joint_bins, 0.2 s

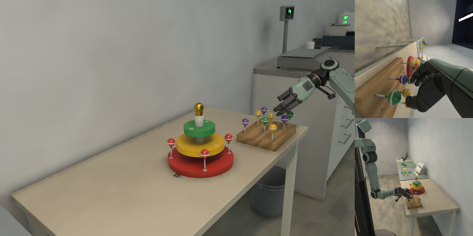R joints 29 -3 116 67 -107 -129, 473 23 121, 66 35 -67, -36 92 13, 40, tips 19 27 148, 31 86 150, 8 86 149, -13 48 80. Torso joints 673. Camera -224 1068 547, 76 -55 -35, -60 -80 -6

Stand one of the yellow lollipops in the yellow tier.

121 130 116 124 138 122 89 128 128 128 128 128 128 128 128 128 128 128 128 128
